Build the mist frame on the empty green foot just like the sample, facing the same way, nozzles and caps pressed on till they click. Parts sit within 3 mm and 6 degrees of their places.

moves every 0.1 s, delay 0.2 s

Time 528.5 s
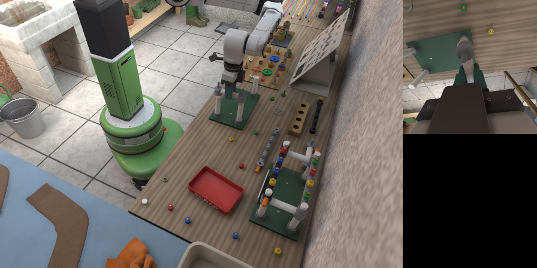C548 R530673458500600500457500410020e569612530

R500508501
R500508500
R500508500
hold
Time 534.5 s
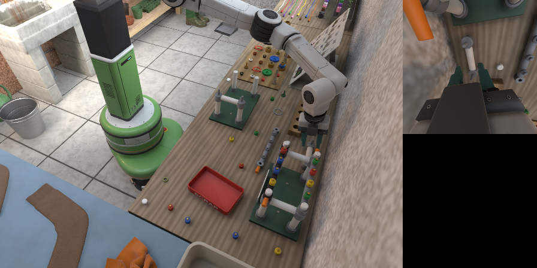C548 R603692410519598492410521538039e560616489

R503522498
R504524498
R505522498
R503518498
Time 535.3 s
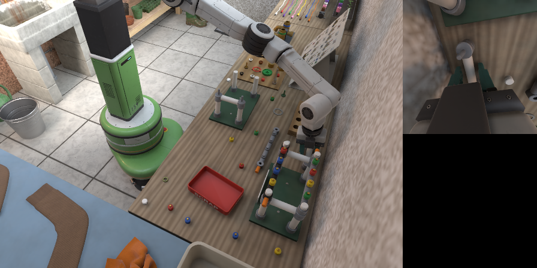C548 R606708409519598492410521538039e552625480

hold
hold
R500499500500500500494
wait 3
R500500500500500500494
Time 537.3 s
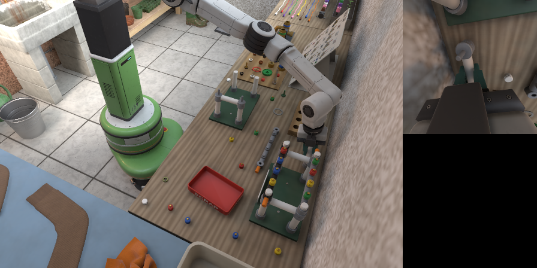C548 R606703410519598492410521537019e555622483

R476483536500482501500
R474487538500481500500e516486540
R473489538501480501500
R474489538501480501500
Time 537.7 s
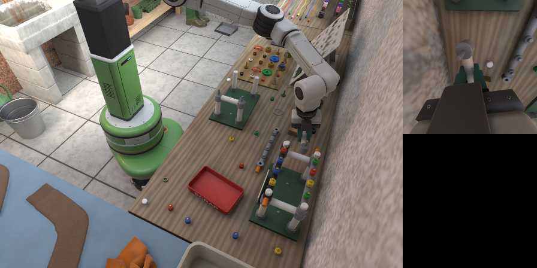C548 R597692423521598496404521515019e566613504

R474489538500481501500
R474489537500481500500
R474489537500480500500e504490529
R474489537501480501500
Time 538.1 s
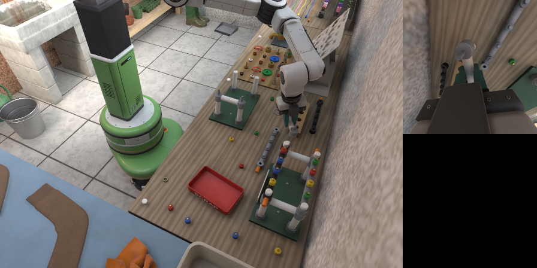C548 R587688437521598501403521491019e568610516

R474489537501480501500
R474489537500480501500
R474489537500481500500
R473489537500481500500e498496527
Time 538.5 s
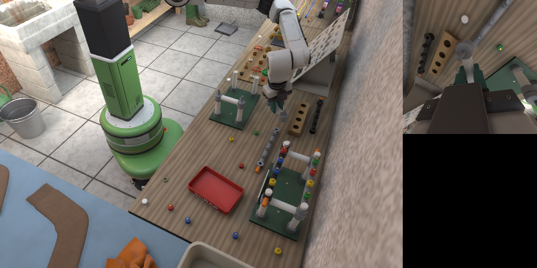C548 R576683452520598507409521464019e570607528

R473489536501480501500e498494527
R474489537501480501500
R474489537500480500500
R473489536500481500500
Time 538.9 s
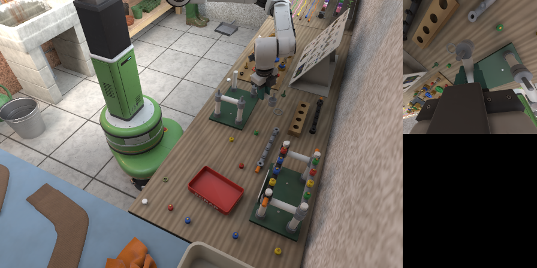C548 R565679468517598512423521440019e569605540

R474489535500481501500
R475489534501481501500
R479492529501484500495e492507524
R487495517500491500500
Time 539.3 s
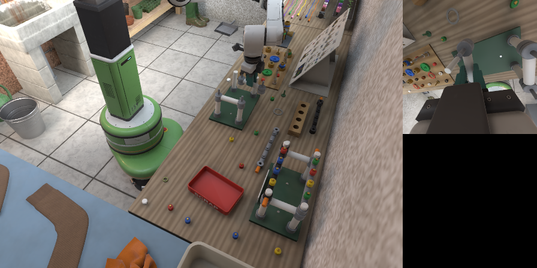C548 R554674484513598516443521421014e566605553

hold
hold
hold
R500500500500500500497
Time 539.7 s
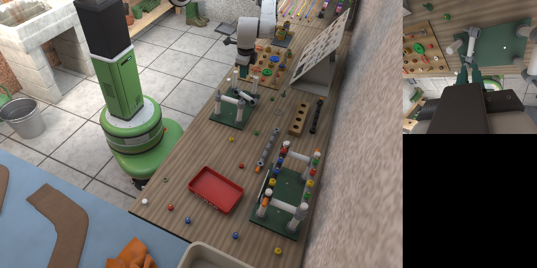C548 R548672492510598518455521413014e563607560

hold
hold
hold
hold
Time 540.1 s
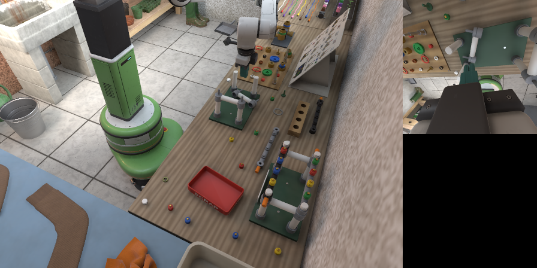C548 R548672492510598518455521413001e564607560

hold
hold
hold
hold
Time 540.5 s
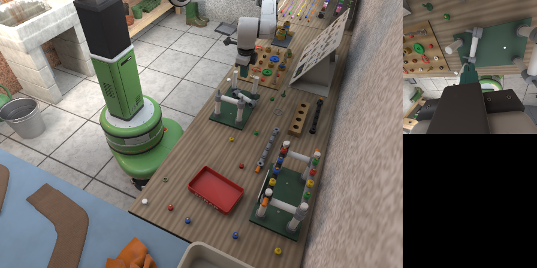C548 R548672492510598518455521413001e564607560

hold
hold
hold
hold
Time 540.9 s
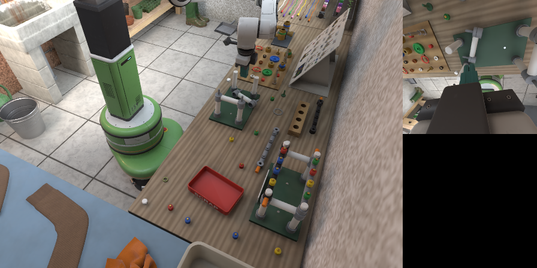C548 R548672492510598518455521413001e564607560

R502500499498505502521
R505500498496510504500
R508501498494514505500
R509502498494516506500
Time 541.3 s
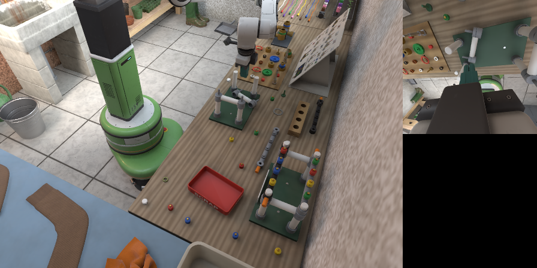C548 R548672491509598517453519414001e563607561

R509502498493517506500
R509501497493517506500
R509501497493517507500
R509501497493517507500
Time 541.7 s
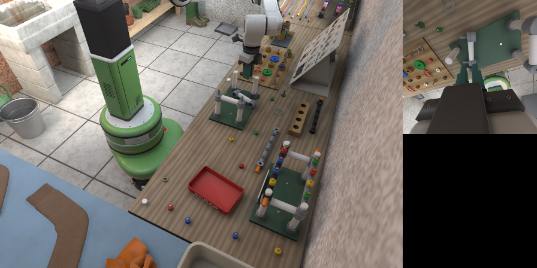C548 R552673490503600505431506428022e559609570

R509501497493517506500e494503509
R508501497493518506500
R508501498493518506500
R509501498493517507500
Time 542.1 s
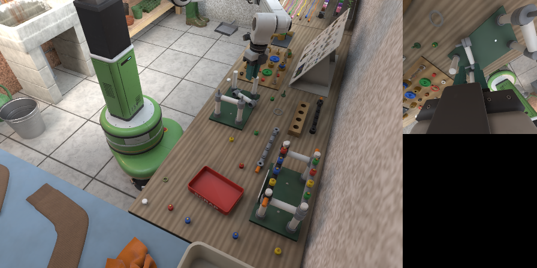C548 R556673489494600497417493445022e557611573

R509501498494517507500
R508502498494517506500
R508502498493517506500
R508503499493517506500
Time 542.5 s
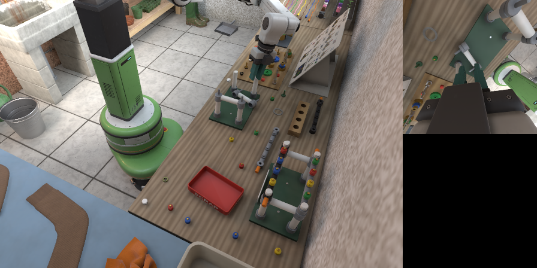C548 R559674488482598490407480469022e555614575

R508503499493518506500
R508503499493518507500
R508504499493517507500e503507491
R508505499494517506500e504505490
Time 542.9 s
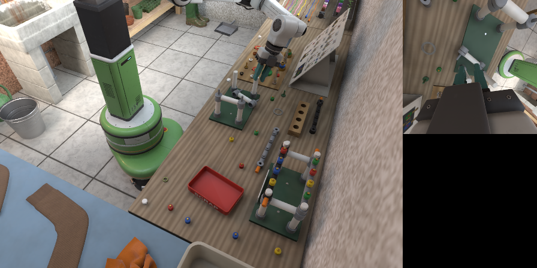C548 R563675488471595486405470496022e554619574

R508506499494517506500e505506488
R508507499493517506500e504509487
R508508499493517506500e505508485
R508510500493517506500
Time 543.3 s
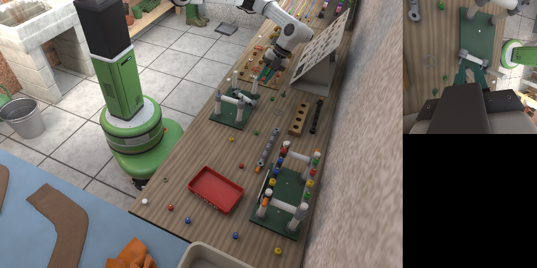C548 R566677487458590487411461523022e556622570

R508513500493518506500
R509517500494517506500
R508524500494516506500
R506529500495514505500
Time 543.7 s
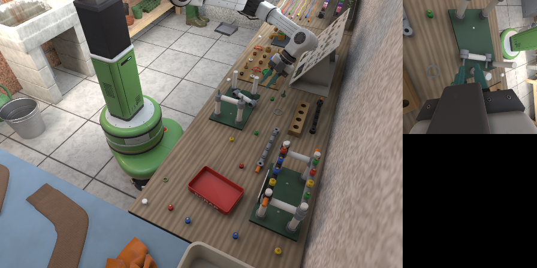C548 R570682487446584490424457549022e558626563

R504525500497509503500
R502517500e501504492
R501509501
R500504500
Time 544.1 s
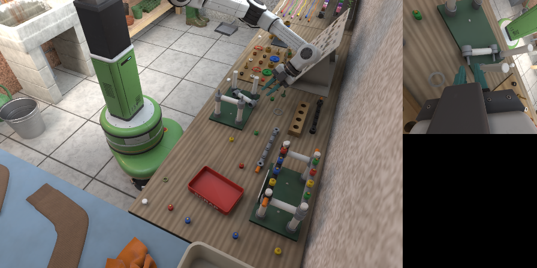C548 R573692487439579496439456566022e559631554

hold
hold
hold
hold
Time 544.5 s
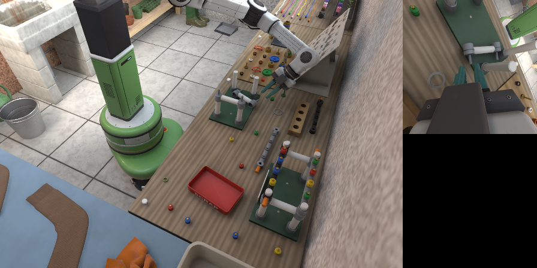C548 R573695487439579496439456566022e559632554

hold
R497503500
R494507500
R490511500
R488513500
R488514500
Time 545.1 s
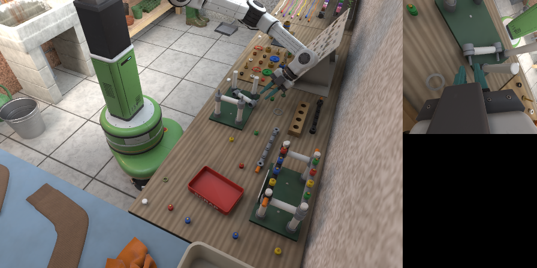C548 R571697487439579496439456566022e559633554

R489514500
R490512500
R493508499
R496504500
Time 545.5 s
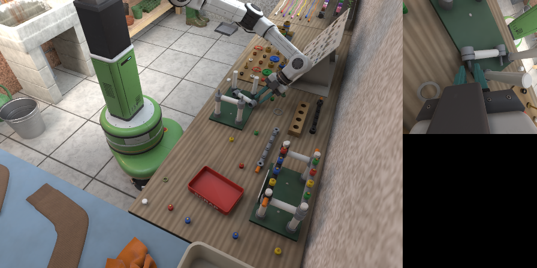C548 R566703487439579496439456566022e556637555

R498502500
hold
hold
hold
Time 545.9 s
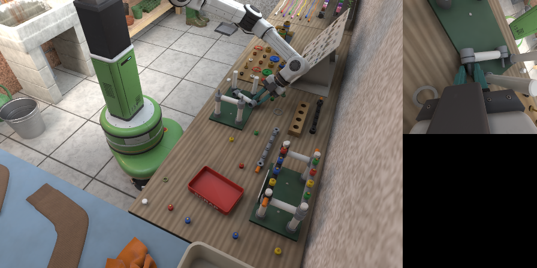C548 R565705487439579496439456566022e555638556

R500499500499500500478
hold
R500500500500500500500
R500500500
hold
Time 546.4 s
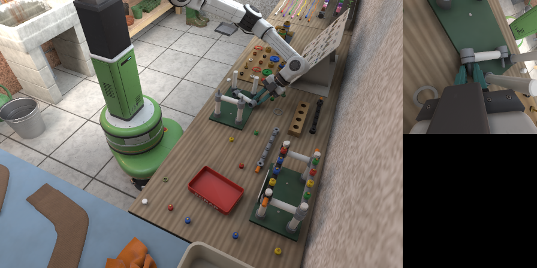C548 R565705487439579495439457566015e555639556

hold
R500496500
R500490500
R500478500e504488505
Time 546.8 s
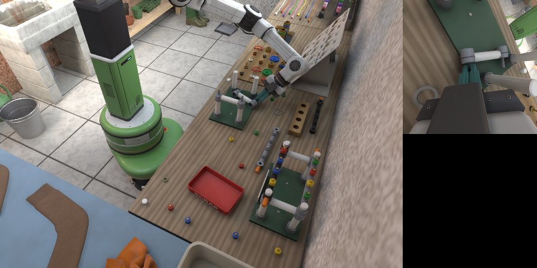C548 R565705487439579495439456566006e555638556

R500465500e506482508
R500453500e507478509
R499447500e506477509
R499446501501499500500e506476508
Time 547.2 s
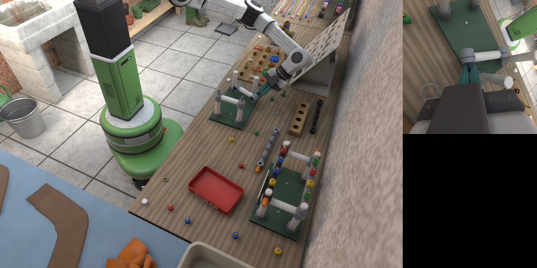C548 R565694487439579495438457566006e557634558

R499450501502497501500e505477508
R498459502504492501500e503481509
R498470504507487500500
R497480506508484500500
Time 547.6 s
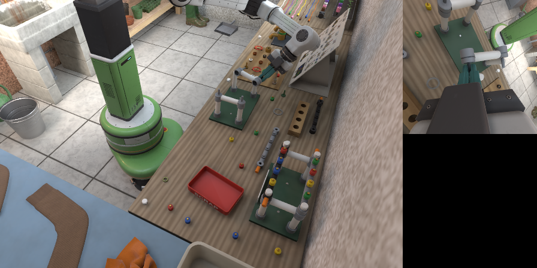C548 R565672487439579495436455563006e559624562

R497487506509483500500
R497492505509483500500
R497494505509484500500
R497495506509484500500e496491512
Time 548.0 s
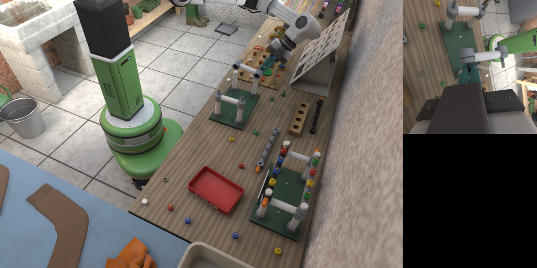C548 R564664490442581491424449540006e558619567

R497497506509483500500
R497498506509483500500
R497499505509483499500
R497498506509483499500
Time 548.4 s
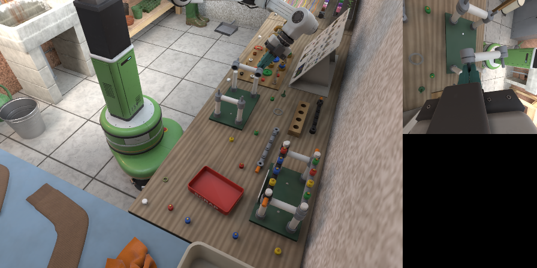C548 R562663492445582487417446513006e556616572

R497499506509483500500
R497500506509483500500e495491511
R497500505509484500500
R497500506509483500500
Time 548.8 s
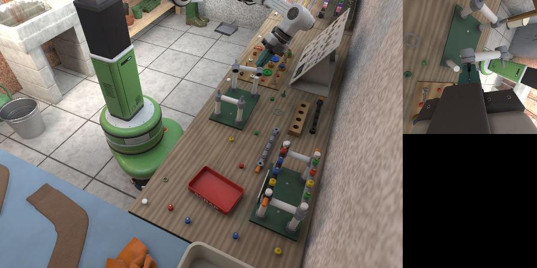C548 R561663495449585485417447484006e554614577

R497501506508483500500
R497500506508483501500
R497500506508483501500
R497500506508482501500
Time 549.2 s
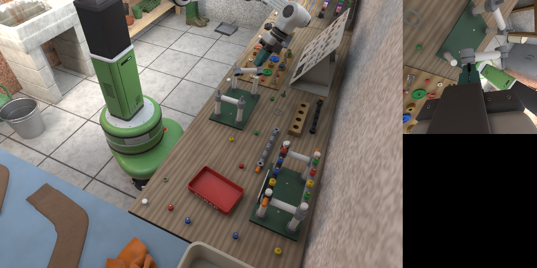C548 R560663497453587483424451457006e552611581

R497500507507482502500e491507510
R497500506506482503500e491512508
R496501506506483503500e492506508
R496500506506483504500e492499510
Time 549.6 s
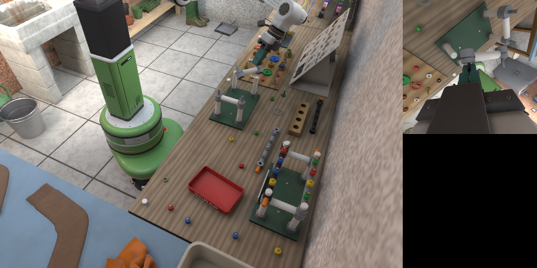C548 R559663500456588481440455434006e549611585

R496500506506482504500
R496500506505482505500
R496500506504482505500
R496500506504482506500
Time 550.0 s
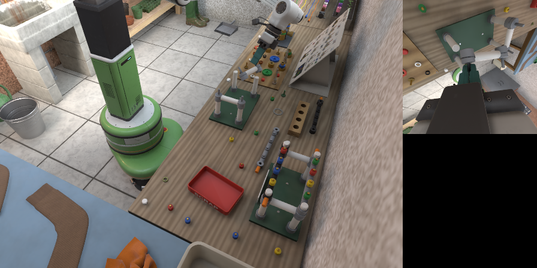C548 R557663502457587477462459417006e545612589

R496499505504482507500
R496499505503483507500e489500511
R496500505502483507500
R496500505502483508500
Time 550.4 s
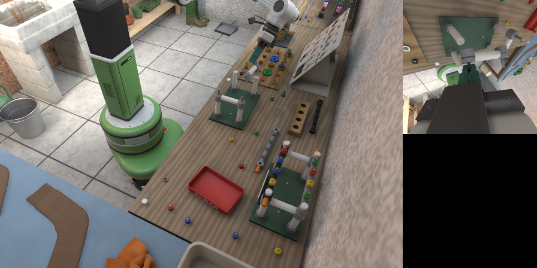C548 R556663505456585470489462408006e541613593

R496499505501483508500
R496499505500483508500
R496499505500482508500
R497499504500483509500e483504512
